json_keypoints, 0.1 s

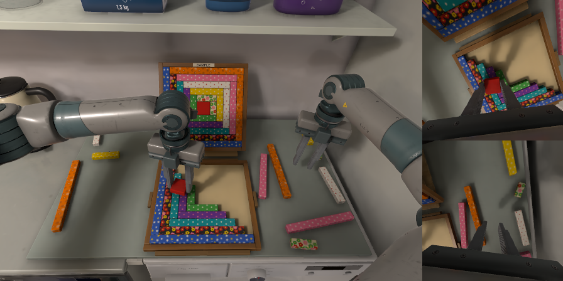R 620 -544 927, 0 8 -100, -31 -95 -7, 33. L 540 -173 918, -1 1 -100, -26 -96 0, 44. Base. Camera 129 -243 1492, 72 -2 -70, -1 -100 2
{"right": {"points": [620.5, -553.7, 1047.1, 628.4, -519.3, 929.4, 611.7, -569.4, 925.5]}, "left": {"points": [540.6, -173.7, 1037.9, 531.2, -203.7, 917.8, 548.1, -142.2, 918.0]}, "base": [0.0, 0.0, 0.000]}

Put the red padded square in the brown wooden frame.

{"right": {"points": [668.1, -610.6, 1041.5, 677.7, -582.9, 922.2, 657.6, -631.9, 920.9]}, "left": {"points": [529.9, -237.9, 1031.6, 528.7, -266.8, 911.6, 531.1, -209.2, 911.6]}, "base": [-0.2, 0.1, 0.000]}
